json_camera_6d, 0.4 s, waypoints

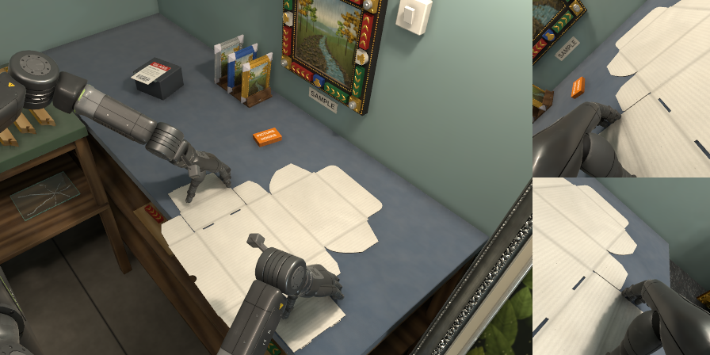R 88 265 1027, -6 75 66, 80 -36 48, 96, tips 15 -12 123, 21 106 124, 4 106 125, -13 107 122, -28 104 102. L -153 34 1263, -7 75 66, -81 35 -48, 96, tips 15 12 123, 21 -105 124, 4 -107 125, -13 -107 122, -28 -104 102. Base. Camera 928, 0 -71 -70
{"right": {"position": [0.088, 0.265, 1.027], "rotation": [-0.599, -0.557, 0.576, 0.798, -0.357, 0.485], "gripper": 0.096, "thumb": [0.015, -0.012, 0.123], "index": [0.021, 0.106, 0.124], "middle": [0.004, 0.106, 0.125], "ring": [-0.013, 0.107, 0.122], "little": [-0.028, 0.104, 0.102]}, "left": {"position": [-0.153, 0.034, 1.263], "rotation": [0.588, 0.566, -0.578, -0.806, 0.351, -0.476], "gripper": 0.096, "thumb": [0.015, 0.012, 0.123], "index": [0.021, -0.105, 0.124], "middle": [0.004, -0.107, 0.125], "ring": [-0.013, -0.107, 0.122], "little": [-0.028, -0.104, 0.102]}, "base": [0.000, 0.000, 0.000]}

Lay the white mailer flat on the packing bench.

{"right": {"position": [0.063, 0.280, 1.013], "rotation": [-0.602, -0.557, 0.573, 0.795, -0.349, 0.496], "gripper": 0.096, "thumb": [0.015, -0.012, 0.123], "index": [0.021, 0.106, 0.124], "middle": [0.004, 0.106, 0.125], "ring": [-0.013, 0.107, 0.122], "little": [-0.028, 0.104, 0.102]}, "left": {"position": [-0.183, 0.052, 1.249], "rotation": [0.595, 0.564, -0.572, -0.799, 0.341, -0.495], "gripper": 0.096, "thumb": [0.015, 0.012, 0.123], "index": [0.021, -0.106, 0.124], "middle": [0.004, -0.102, 0.126], "ring": [-0.013, -0.107, 0.122], "little": [-0.028, -0.104, 0.102]}, "base": [0.000, 0.001, 0.000]}
